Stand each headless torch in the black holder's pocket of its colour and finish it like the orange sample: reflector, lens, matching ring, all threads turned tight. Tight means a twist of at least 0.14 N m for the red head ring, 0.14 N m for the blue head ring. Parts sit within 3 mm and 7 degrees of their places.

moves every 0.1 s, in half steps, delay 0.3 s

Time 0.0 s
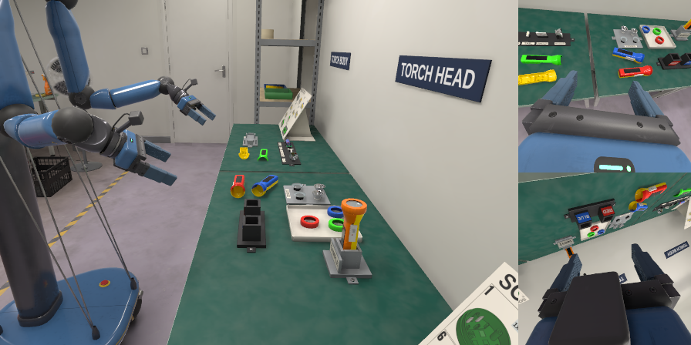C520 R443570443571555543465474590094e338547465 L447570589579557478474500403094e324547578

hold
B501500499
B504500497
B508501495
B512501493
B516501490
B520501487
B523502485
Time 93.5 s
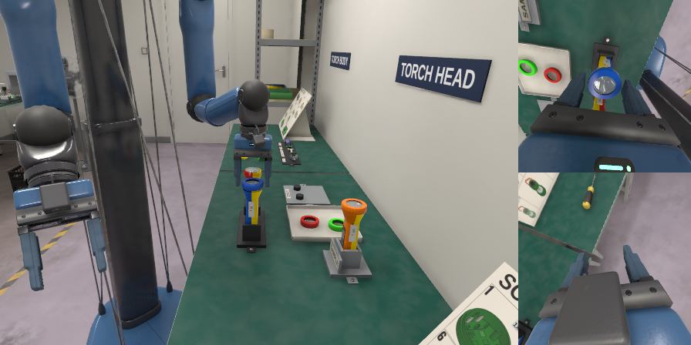C520 R434574342535574443414500448066e374544443 L494584451500600499400500503066e452544517

hold
L500500500500500500497
hold
L500498500500500500497
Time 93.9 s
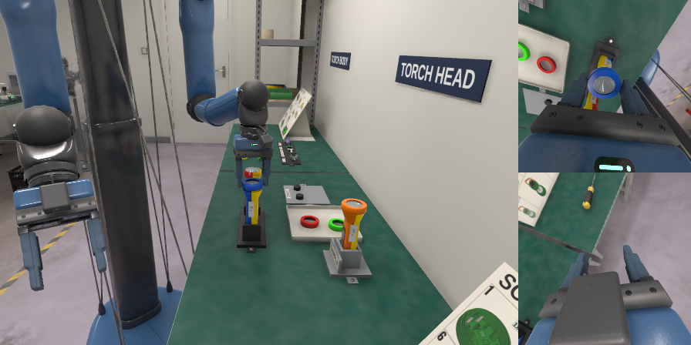C520 R434574342535574443414500448066e374544443 L494584451500600500401500483060e452544517

hold
L500500500500500500497
L500500500500502500497
L500498500500502500497
L500498500500500500500
L500500500500500500497
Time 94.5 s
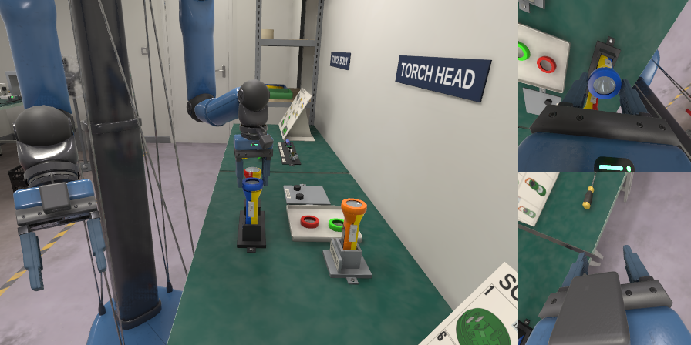C520 R434574342535574443414500448066e374544443 L494584451500600500401500483057e452544517

L500500500500508500495
L500500500500550500500
L500500500500594500500
L500500500500612500500
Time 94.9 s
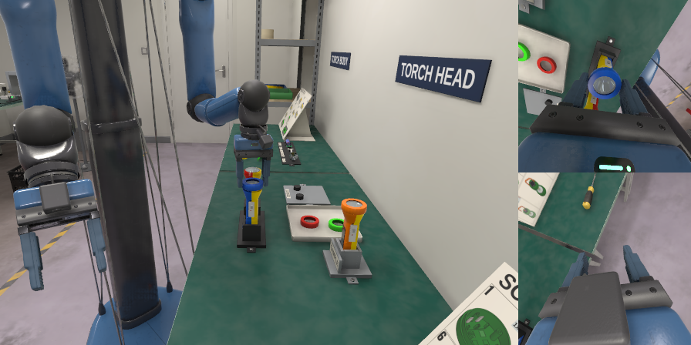C520 R434574342535574443414500448066e374544443 L494584451500600500401500483057e452544517

L500500500500616500500
L500500500499616498500
L500500500499616498500
L502500499500616500500
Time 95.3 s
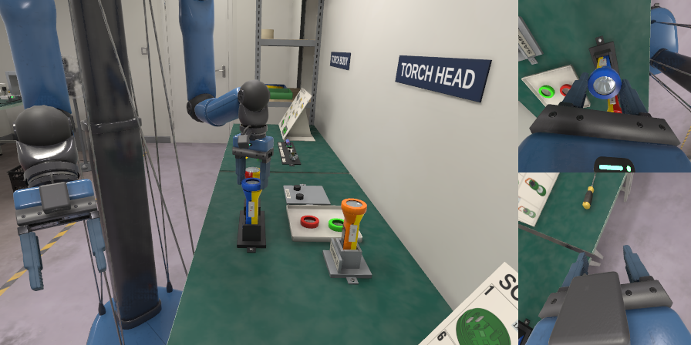C520 R434573342535574443414500448066e374544443 L494584451500600500409500542057e452544517

L502500499500618500500
L500500500499618498500
L500500500498616499500
L500500500498616501500
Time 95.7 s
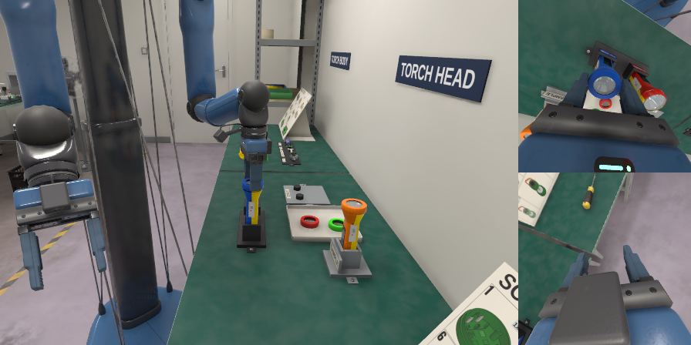C520 R434573342535574443414500448066e374544443 L494584451500600500476500597057e452544517

L499500498500616500500
L499502498500616500500
L499502498500618500500
L500502500498618501500
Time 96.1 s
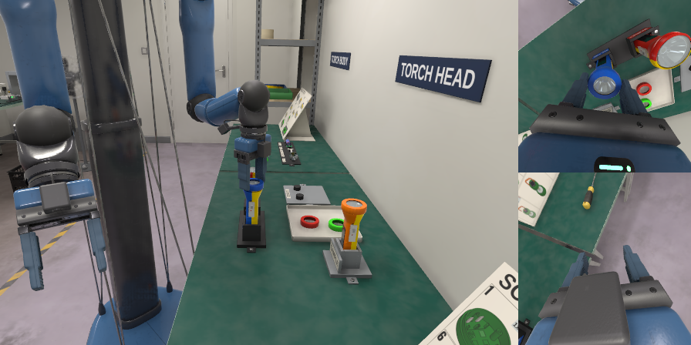C520 R434573342535574443414500448066e374544443 L494584451500600500569500572057e452544517

L500502500498616501500
L500502500500616500500
L499502498500616500500
L500502500500616500500
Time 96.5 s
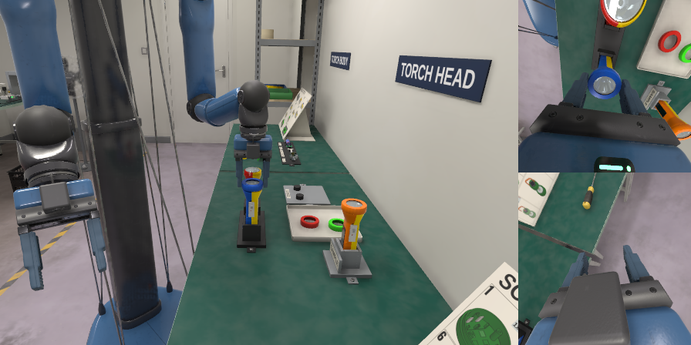C520 R434573342535574443414500448066e374544443 L494584451500600500600500490057e452544517

L500502500500616500500
L500502500500616500500
L500502500499616498500
L500502500499618498500
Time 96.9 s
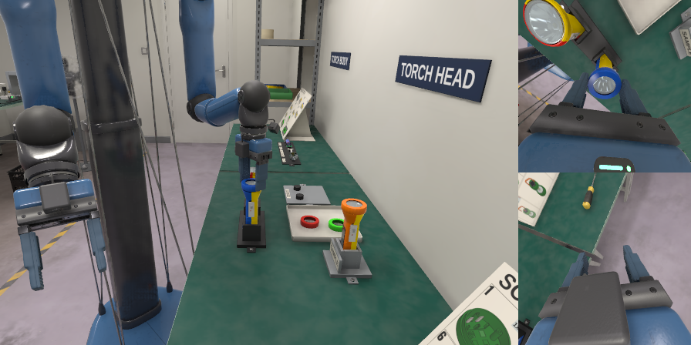C520 R434573342535574443414500448066e374544443 L494584451500600500564500423057e452544517

L500502500500610500510
L500502500500566500509
L500502500500522500500
hold
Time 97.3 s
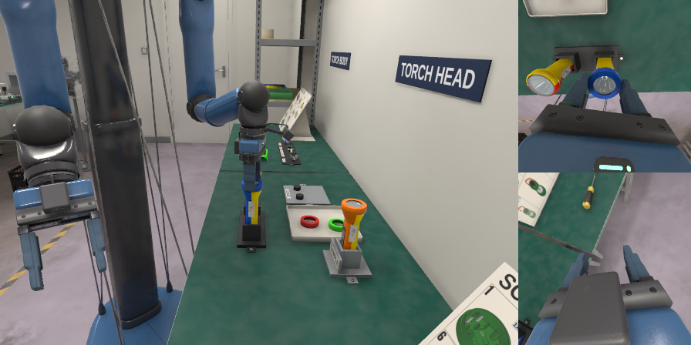C520 R434573342535574443414500448066e374544443 L494585451500600500469500405057e452544517

L500500500500492500500
L500498500500450500500
L500498500500404500500
L500500500500386500500
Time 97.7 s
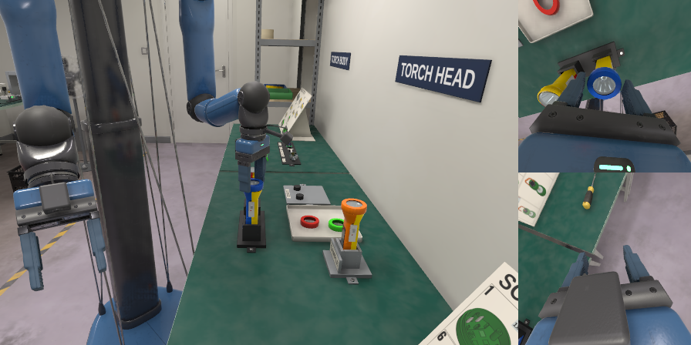C520 R434574342535574443414500448066e374544443 L494585451500600500452500412066e452544517

L500500500500384500500
L500500500500384500500
L500498500500384500500
L500498500500384500500
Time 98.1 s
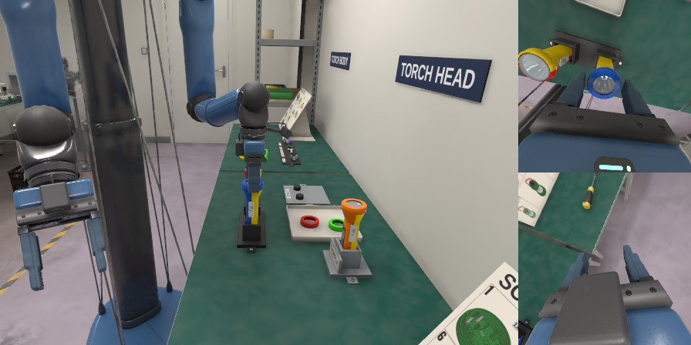C520 R434573342535574443414500448066e374544443 L494585451500600500520500402066e452544517

L500500500500384500500
L500500500500384500500
L498500501500384500500
L498500501500384500500
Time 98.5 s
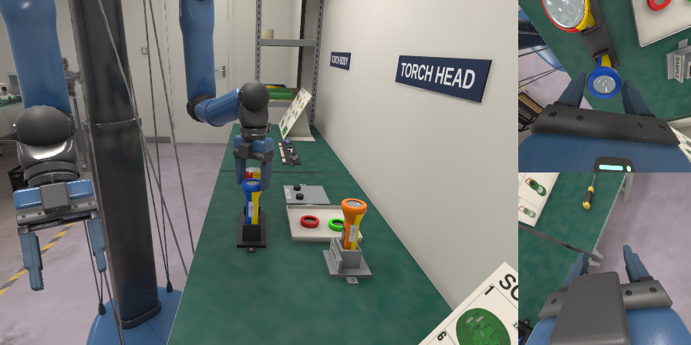C520 R434574342535574443414500448066e374544443 L494585451500600500584500445066e452544517

L500500500500384500500
L500498500500382500500
L500498500500382500500
L500500500500384500500
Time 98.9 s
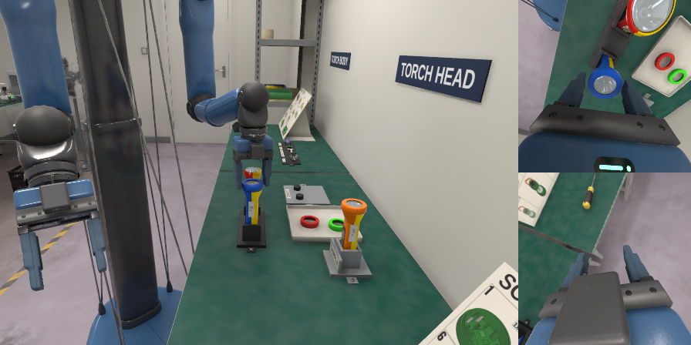C520 R434574342535574443414500448066e374544443 L494585451500600500591500541066e452544517

L500500500500384500500
L500498500498384501500
L500498500498384501500
L500500500500384500500
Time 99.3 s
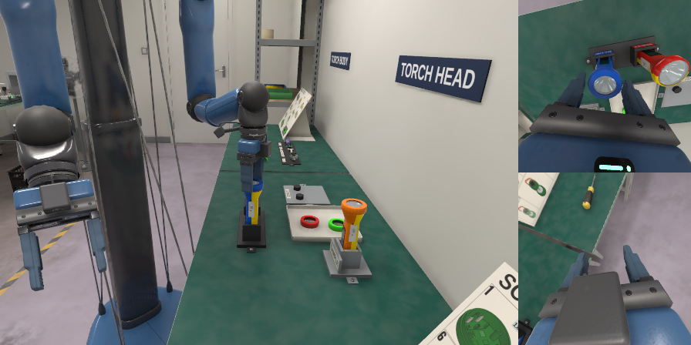C520 R434574342535574443414500448066e374544443 L494585451500600500524500597066e452544517

L500500500500384500500
L500500500500384500500
L500500500500382500500
L500500500500384500500
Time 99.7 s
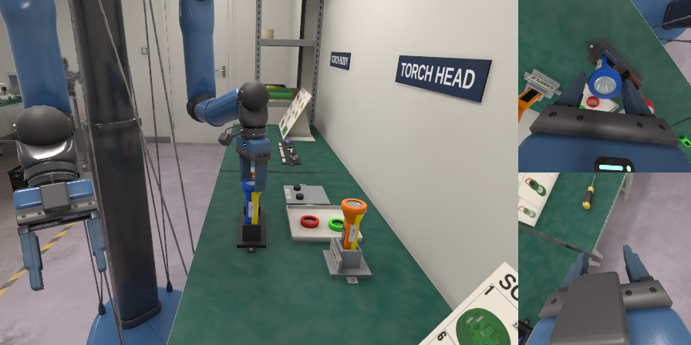C520 R434574342535574443414500448066e374544443 L494585451500600500439500579066e452544517

L500498500500392500495
L501498502500434500500
L500500500498478501500
L498500501
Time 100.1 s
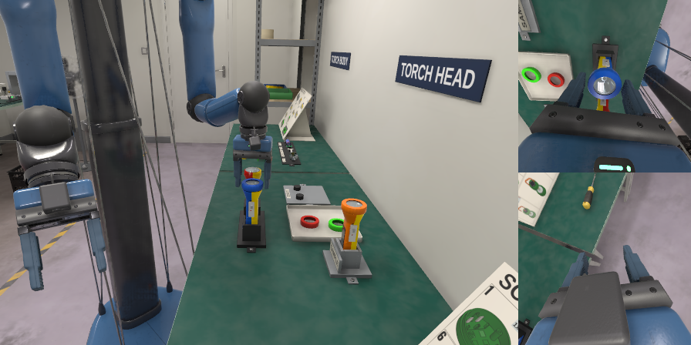C520 R434574342535574443414500448066e374544443 L494585451500600500400500503066e452544517

L498500501500500500495
L500500500
L500500500500500500495
hold
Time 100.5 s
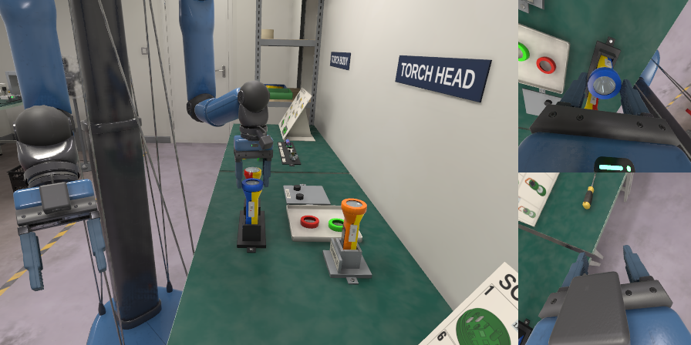C520 R434574342535574443414500448066e374544443 L494585451500600499401500483058e452544517

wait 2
L500500500500550500500
L500500500500600500500
L500500500500614500500
L500500500500616500500
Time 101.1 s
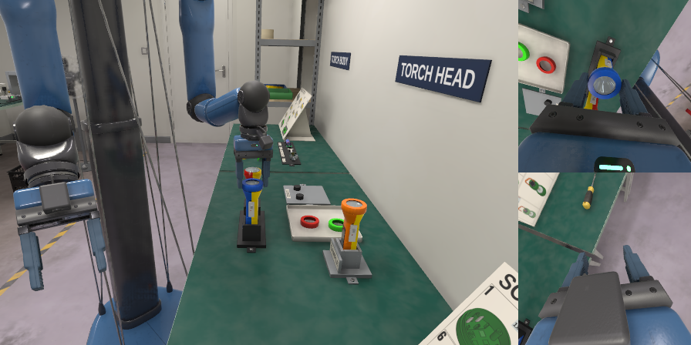C520 R434574342535574443414500448066e374544443 L494585451500600499401500483057e452544517

L500500500499618498500
L500500500499616498500
L502500499499616498500
L502502499500616500500
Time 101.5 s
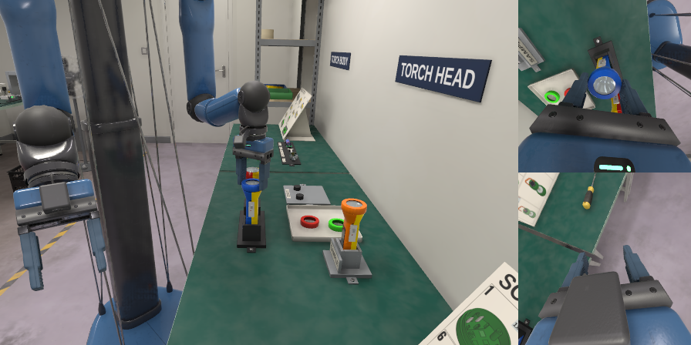C520 R434574342535574443414500448066e374544443 L494585451499600500421500561057e452544517

L502502499500616500500
L500502500498618501500
L499502498498616501500
L499502498500616500500
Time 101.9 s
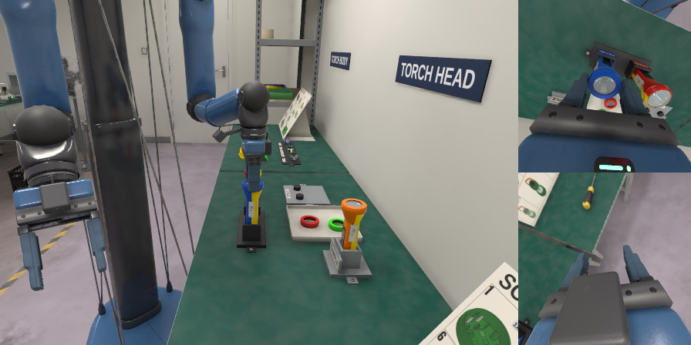C520 R434573342535574443414500448066e374544443 L494585451500600500487500599057e452544517

L499502498498618501500
L499502498498618501500
L499502498500616500500
L499502498500616500500
